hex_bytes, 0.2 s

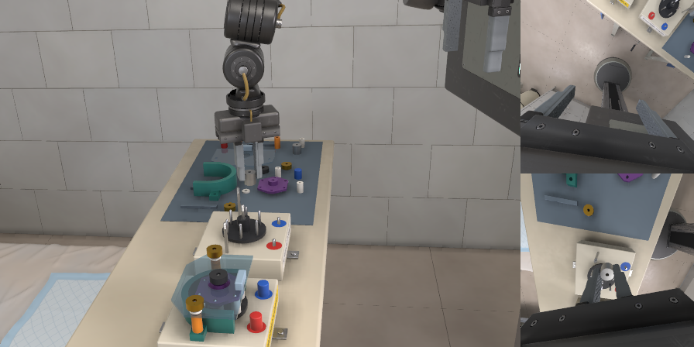R -41 484 1058, 0 100 0, 97 0 26, 22. L 283 220 853, 0 100 0, -18 0 98, 110. Base. Camera 623, -2 42 91, 100 4 0

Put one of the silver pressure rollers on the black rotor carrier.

7327828CA800800800FFF8017FC801800800800000800800800
